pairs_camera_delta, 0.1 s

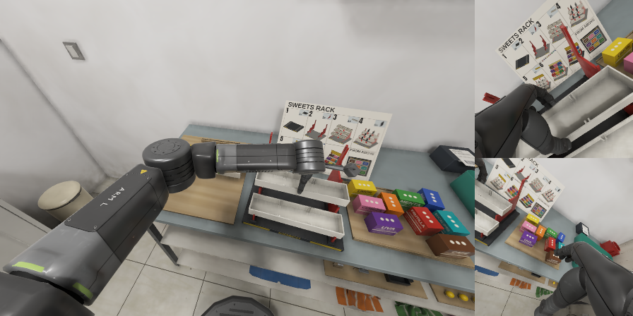R 490 208 244, 1 73 68, 38 -63 67, 96, tips 15 -12 123, 21 106 124, 4 106 125, -13 107 122, -28 104 102. L 216 75 591, 4 72 69, -35 66 -67, 65, tips 18 -2 124, 20 -83 126, 5 -82 125, -10 -40 66, -22 -39 60. Base. Camera 611, 0 -73 -68

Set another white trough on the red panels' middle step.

R: thumb thumb_x=+0 thumb_y=+0 thumb_z=+0 index index_x=+0 index_y=+0 index_z=+0 middle middle_x=+0 middle_y=+0 middle_z=+0 ring ring_x=+0 ring_y=+0 ring_z=+0 little little_x=+0 little_y=+0 little_z=+0 | L: position x=+0 y=+5 z=+5 grip=-14 thumb thumb_x=+0 thumb_y=-17 thumb_z=-1 index index_x=+0 index_y=+8 index_z=-1 middle middle_x=+0 middle_y=+10 middle_z=-2 little little_x=+1 little_y=+0 little_z=+0 | base forward=+0 left=+0 turn_left=+0.0
